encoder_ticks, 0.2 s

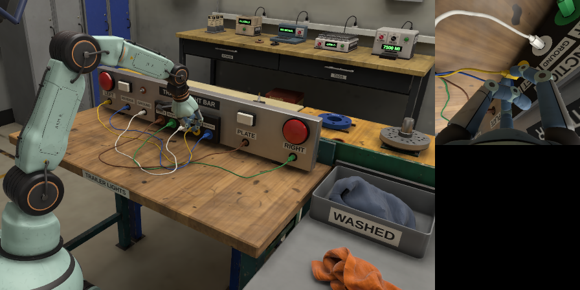R joints 9 8 94 9 43 -16, 562 -66 936, 39 2 -92, 92 3 39, 19, tips 0 28 99, 15 5 144, -9 1 141. Torso joints 93. Base. Camera -488 -884 1485, 76 50 -42, 57 -82 4
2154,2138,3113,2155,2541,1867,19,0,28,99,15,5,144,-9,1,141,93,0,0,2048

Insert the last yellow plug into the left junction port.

2146,2154,3120,2165,2520,1841,4,0,28,99,1,1,137,5,0,133,93,0,0,2048
